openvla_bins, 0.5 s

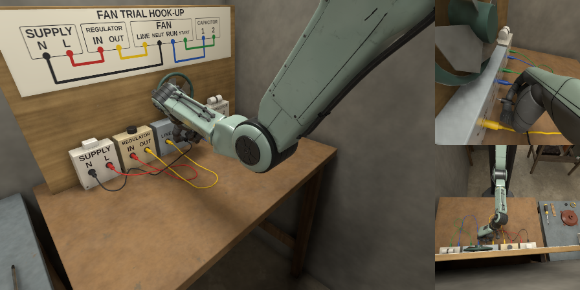R -125 -15 902, -32 67 67, 80 -19 57, 0, tips 23 43 128, 24 68 131, 8 54 76, -14 52 68. Base. Camera 465, -4 -88 -48

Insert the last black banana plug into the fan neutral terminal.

126 128 132 128 128 128 1 128 128 128 128 128 128 128 128 128 128 128 128 128 128 128
